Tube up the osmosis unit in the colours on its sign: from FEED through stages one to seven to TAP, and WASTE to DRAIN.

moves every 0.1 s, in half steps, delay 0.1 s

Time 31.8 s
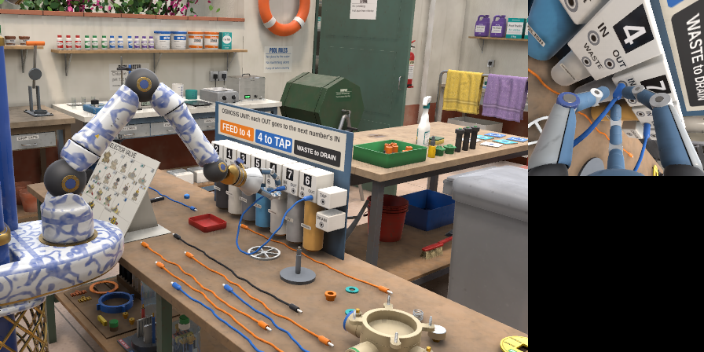C515 R512631705574535558567453443024t500480646i517509647m482510647e415545663

R498502498502500498500
Rm501500500
hold
Rt500502500i497499500m502499500
R502500500t500505500i495498500m504497500
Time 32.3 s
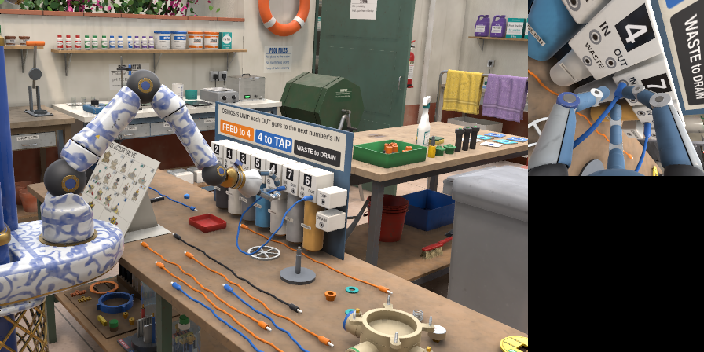C515 R512631704574534558567453443023t500481646i516509647m483510647e415546663

R504498500i495497500m504497500
Rt500505500i495497500m505497500
Rt500505500i500499500m505498500
R502500500t500505500m505498500
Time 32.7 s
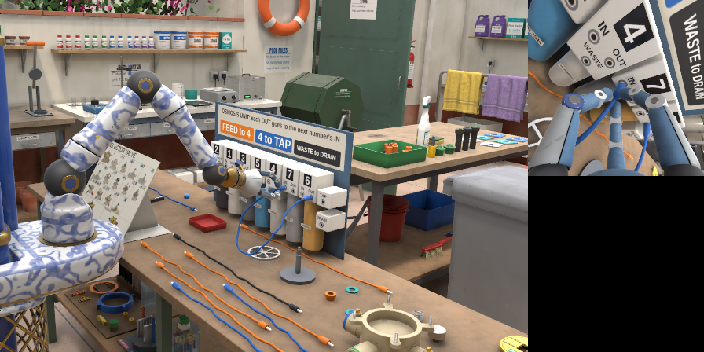C515 R512631704574534558567453443011t500487646i512507647m488507647e415546663

Rt500505500i501501499m505497499
R502498502t500505500m505497500
Rt500505500m501499500
R504496504t500507496i491495496m509494494
